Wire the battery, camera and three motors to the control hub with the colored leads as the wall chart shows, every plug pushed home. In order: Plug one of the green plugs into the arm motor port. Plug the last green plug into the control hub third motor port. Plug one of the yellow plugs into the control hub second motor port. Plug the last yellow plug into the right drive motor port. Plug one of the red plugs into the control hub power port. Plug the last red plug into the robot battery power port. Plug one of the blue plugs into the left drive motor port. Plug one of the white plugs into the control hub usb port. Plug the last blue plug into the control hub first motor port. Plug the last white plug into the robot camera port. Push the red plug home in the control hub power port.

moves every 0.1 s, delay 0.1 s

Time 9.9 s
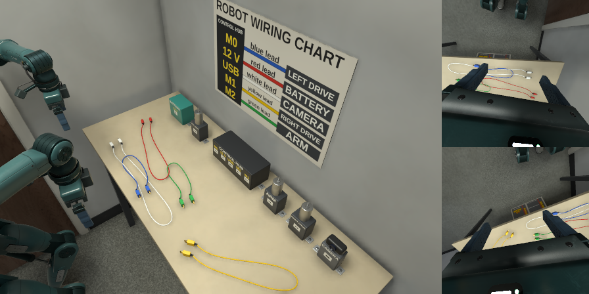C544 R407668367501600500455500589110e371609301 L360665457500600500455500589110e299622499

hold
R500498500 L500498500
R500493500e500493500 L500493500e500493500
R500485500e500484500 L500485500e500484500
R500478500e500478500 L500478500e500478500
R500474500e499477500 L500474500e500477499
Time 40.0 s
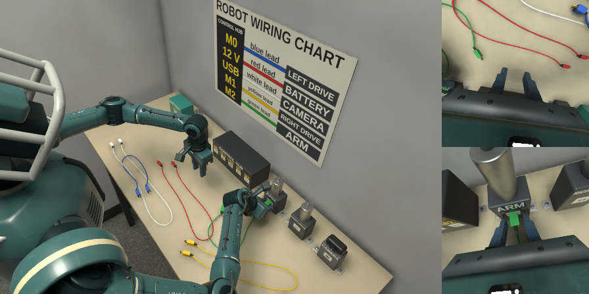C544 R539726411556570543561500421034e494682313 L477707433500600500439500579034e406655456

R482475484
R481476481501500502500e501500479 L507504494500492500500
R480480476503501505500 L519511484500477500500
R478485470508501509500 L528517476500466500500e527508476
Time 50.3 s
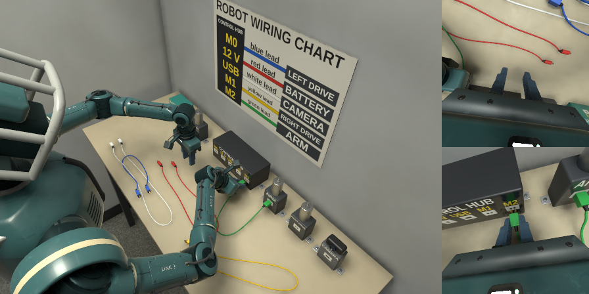C544 R517727436558570543560499420017e482684337 L467707447500600500439500579034e393654463

R505500504
R506500504
R507500505
R508500505
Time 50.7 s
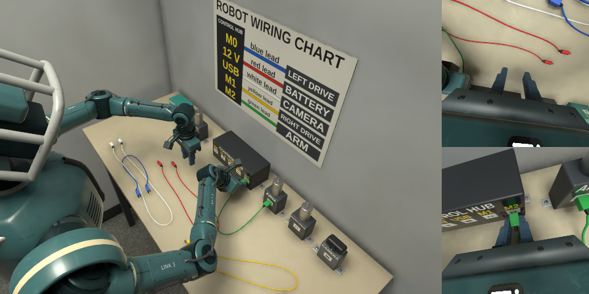C544 R519726437558570543560499420017e482683338 L467707447500600500439500579034e393654463

R509500506
R510500507
R506500504
R503500502
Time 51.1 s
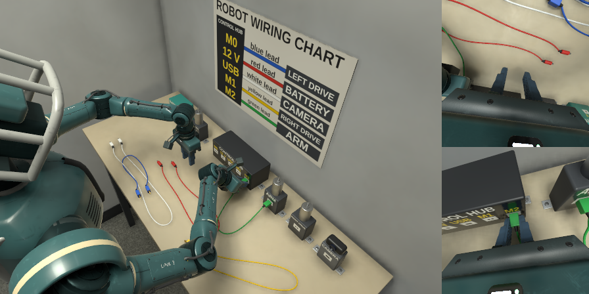C544 R520727438557570542560499420017e482682340 L467706447500600500439500579034e393654463

R501500500
R499500499
hold
hold
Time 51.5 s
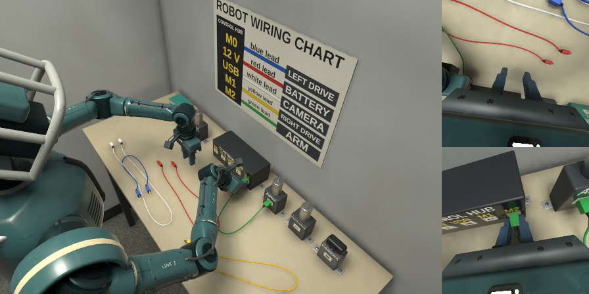C544 R520727438558570543560499420017e482683339 L467707447500600500439500579034e393654463

hold
hold
hold
R499500499500500500517
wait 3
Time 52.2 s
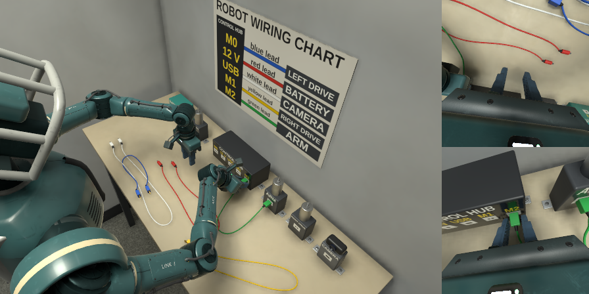C544 R519727438558570543561499420030e482683339 L467707447500600500439500579034e393654463

R496494497
R489484492
R484476487e504506486
R482475485
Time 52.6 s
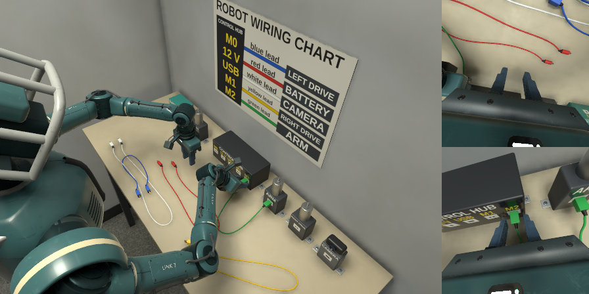C544 R518724436558569543561499420034e483683337 L467707447500600500439500579034e393654463

R480478482499502501500
R478482477497505503500
R475488470495510507500
R473494463493517512500
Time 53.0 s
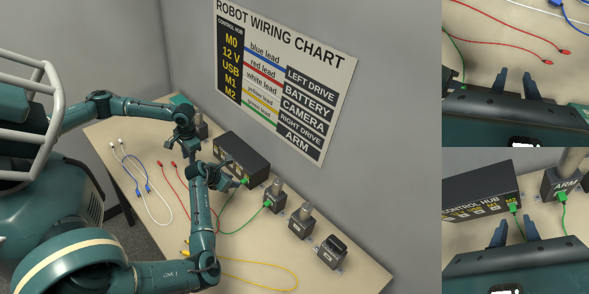C544 R509714428558571540558499419034e484685332 L467707447500600500439500579034e393654463

R471499458492522516500 L499500498501508502500
R468502454492523518500 L498501495503522507500
R469503457493521517500 L498501493504529509500
R474503465495518515500 L498501493504526508500e514491496
